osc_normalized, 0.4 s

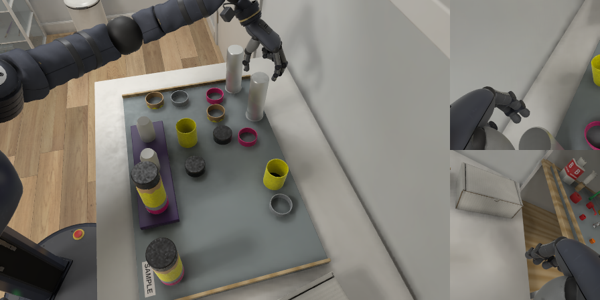R 465 -197 253, 0 0 -100, 100 0 0, 96, tips 15 -12 123, 21 106 124, 4 106 125, -13 107 122, -28 104 102. L 571 578 200, -3 -17 -99, -99 17 0, 68, tips 15 -5 124, 24 -88 125, 6 -89 125, -10 -40 66, -22 -39 60. Base. Camera 604 -95 772, -11 56 -83, 98 22 2

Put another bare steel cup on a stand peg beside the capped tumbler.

[0.000, 0.000, 0.000, 0.000, 0.000, 0.000, -1.00, 0.000, 0.000, 0.000, 0.000, 0.000, 0.000, 0.000, 0.000, 0.000, 0.000, 0.000, 0.000, 0.000, 0.000, 0.000, 0.002, 0.002, -0.205, 0.000, 0.000, 0.000, 0.12, -0.006, -0.087, 0.000, 0.000, 0.080, 0.000, 0.000, 0.082, -0.001, 0.000, 0.000, 0.000, 0.000, 0.000, 0.000, 0.000, 0.000, 0.000]
